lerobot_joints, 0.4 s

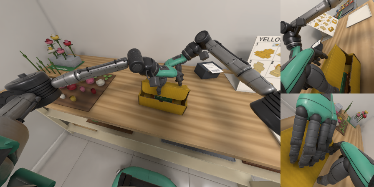R joints 85 15 -61 51 100 -86 -62, 593 -20 944, -7 3 -100, -9 100 4, 76, tips 15 1 125, 20 93 125, 6 93 125, -10 41 66, -21 39 60. L joints 81 43 -73 114 69 -47 13, 494 -27 968, 15 -23 -96, -50 82 -28, 96, tips 16 10 122, 21 -96 127, 4 -106 125, -13 -107 122, -28 -104 102. Torso joints 224. Base. Camera 146 20 1274, 66 19 -72, 24 -97 -4
{"right_j1.pos": 84.8, "right_j2.pos": 14.5, "right_j3.pos": -60.6, "right_j4.pos": 50.8, "right_j5.pos": 99.5, "right_j6.pos": -85.7, "right_j7.pos": -61.8, "right_grip.pos": 80, "right_thumb_x.pos": 15.1, "right_thumb_y.pos": 1.3, "right_thumb_z.pos": 124.8, "right_index_x.pos": 20.5, "right_index_y.pos": 93.1, "right_index_z.pos": 125.3, "right_middle_x.pos": 6.0, "right_middle_y.pos": 92.5, "right_middle_z.pos": 125.1, "right_ring_x.pos": -9.7, "right_ring_y.pos": 40.6, "right_ring_z.pos": 66.1, "right_little_x.pos": -20.9, "right_little_y.pos": 39.4, "right_little_z.pos": 59.8, "left_j1.pos": 80.5, "left_j2.pos": 43.5, "left_j3.pos": -72.6, "left_j4.pos": 114.1, "left_j5.pos": 69.3, "left_j6.pos": -47.4, "left_j7.pos": 12.7, "left_grip.pos": 100, "left_thumb_x.pos": 16.3, "left_thumb_y.pos": 10.1, "left_thumb_z.pos": 122.1, "left_index_x.pos": 20.5, "left_index_y.pos": -95.9, "left_index_z.pos": 126.8, "left_middle_x.pos": 4.3, "left_middle_y.pos": -105.9, "left_middle_z.pos": 125.3, "left_ring_x.pos": -12.8, "left_ring_y.pos": -106.5, "left_ring_z.pos": 121.9, "left_little_x.pos": -28.1, "left_little_y.pos": -104.3, "left_little_z.pos": 102.2, "t1.pos": 223.7, "forward.pos": 0.0, "left.pos": 0.0, "turn_left.pos": 0.0}

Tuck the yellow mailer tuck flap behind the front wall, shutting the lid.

{"right_j1.pos": 84.4, "right_j2.pos": 14.0, "right_j3.pos": -61.3, "right_j4.pos": 50.1, "right_j5.pos": 98.9, "right_j6.pos": -85.8, "right_j7.pos": -62.5, "right_grip.pos": 80, "right_thumb_x.pos": 15.3, "right_thumb_y.pos": 1.1, "right_thumb_z.pos": 124.8, "right_index_x.pos": 27.6, "right_index_y.pos": 93.3, "right_index_z.pos": 125.4, "right_middle_x.pos": 6.0, "right_middle_y.pos": 92.3, "right_middle_z.pos": 125.9, "right_ring_x.pos": -9.7, "right_ring_y.pos": 40.6, "right_ring_z.pos": 66.1, "right_little_x.pos": -20.6, "right_little_y.pos": 39.4, "right_little_z.pos": 59.9, "left_j1.pos": 81.7, "left_j2.pos": 41.1, "left_j3.pos": -74.0, "left_j4.pos": 111.8, "left_j5.pos": 71.1, "left_j6.pos": -51.1, "left_j7.pos": 10.7, "left_grip.pos": 100, "left_thumb_x.pos": 10.9, "left_thumb_y.pos": 7.2, "left_thumb_z.pos": 122.2, "left_index_x.pos": 21.6, "left_index_y.pos": -103.5, "left_index_z.pos": 124.4, "left_middle_x.pos": 4.3, "left_middle_y.pos": -105.5, "left_middle_z.pos": 125.2, "left_ring_x.pos": -12.7, "left_ring_y.pos": -106.5, "left_ring_z.pos": 121.9, "left_little_x.pos": -28.0, "left_little_y.pos": -103.8, "left_little_z.pos": 102.9, "t1.pos": 223.4, "forward.pos": 0.0, "left.pos": 0.1, "turn_left.pos": 0.0}
